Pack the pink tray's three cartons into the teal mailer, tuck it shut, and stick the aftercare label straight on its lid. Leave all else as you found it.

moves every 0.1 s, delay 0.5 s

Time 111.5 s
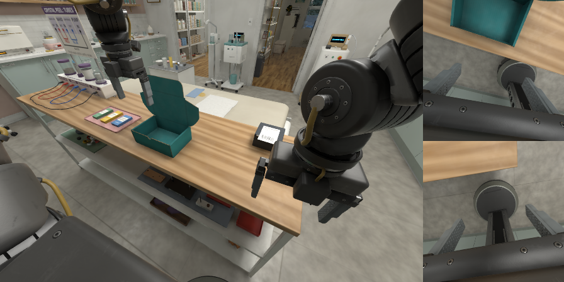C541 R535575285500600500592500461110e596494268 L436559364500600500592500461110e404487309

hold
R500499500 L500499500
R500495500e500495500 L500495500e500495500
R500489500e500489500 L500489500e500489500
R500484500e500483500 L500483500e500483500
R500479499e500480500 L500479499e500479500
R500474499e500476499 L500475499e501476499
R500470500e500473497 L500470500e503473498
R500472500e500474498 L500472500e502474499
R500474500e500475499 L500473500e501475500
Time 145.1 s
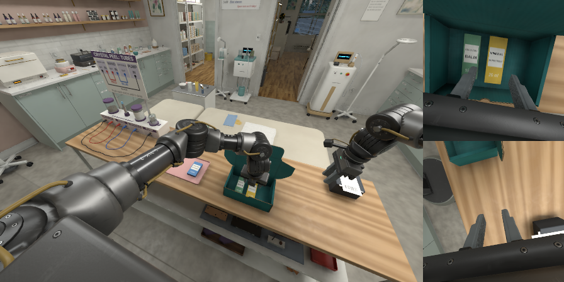C541 R613631341484598506539500592030e625548277 L546662356512596523588500453063e482580342

L445504525500499501500
L445508526500498501500e450501502
L445512526500497500500e453500500
L445516526500497500500
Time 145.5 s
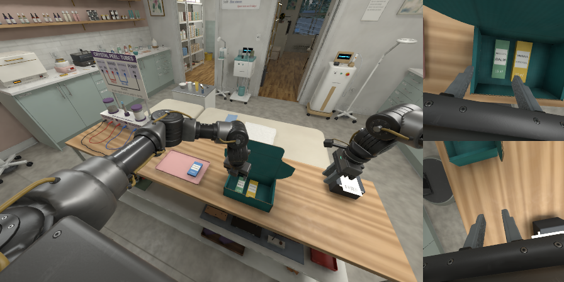C541 R613631341484598506539500592030e626548276 L527657364513597523587500451073e463575349

L447519526500496500503
L447521526500495500500
L449521525500495500500
L452520525500495500500
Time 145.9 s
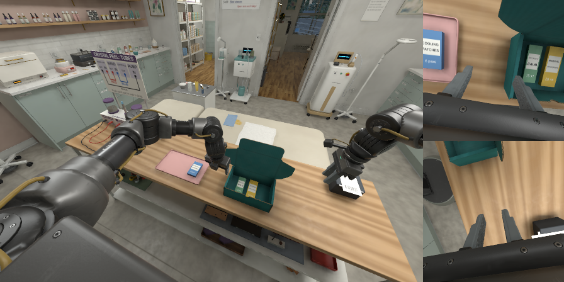C541 R613631341484598506539500592030e626548277 L506659374512597523588500453073e442576351

L458517522500496500500
L474511513
L488505505
L499500500501500500500
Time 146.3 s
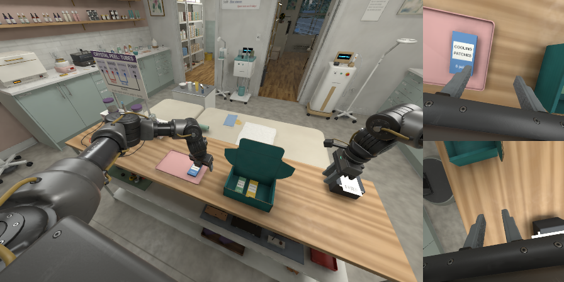C541 R613631341484598506539500592030e626548277 L486666383511597523591500458076e426578350

hold
hold
L500500500
L500507501
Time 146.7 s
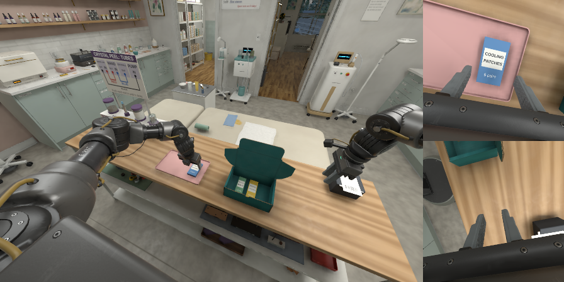C541 R614631341484598506539500592030e626548276 L472672390510597523592499462076e416580347

L500518502e507507500
L501529502
L501532503
L501527502
